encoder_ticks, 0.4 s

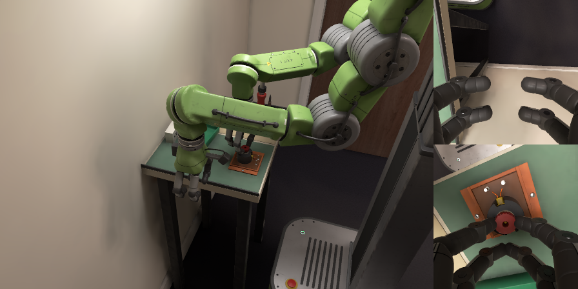R joints -41 0 24 68 143 113 113, 390 72 58, 0 0 -100, 33 94 0, 17, tips 18 -17 145, 18 17 146, -18 4 146, -18 -5 145. L joints 20 4 4 97 131 132 24, 435 325 100, 0 0 -100, -4 100 0, 31, tips 18 23 131, 18 -23 131, -18 -22 130, -18 23 130. Torso joints 834. Base. Camera 168 885 761, 27 -72 -64, -94 -34 0
1581,2051,2325,2821,3673,3338,3332,17,18,-17,145,18,17,146,-18,4,146,-18,-5,145,2272,2096,2091,3151,3544,3552,2320,31,18,23,131,18,-23,131,-18,-22,130,-18,23,130,834,0,0,2048

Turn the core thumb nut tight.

1580,2052,2324,2821,3672,3337,3340,5,18,-18,145,18,17,147,-18,5,146,-18,-6,145,2272,2096,2091,3151,3544,3552,2320,30,18,23,131,18,-24,131,-18,-22,130,-18,22,130,834,0,0,2048
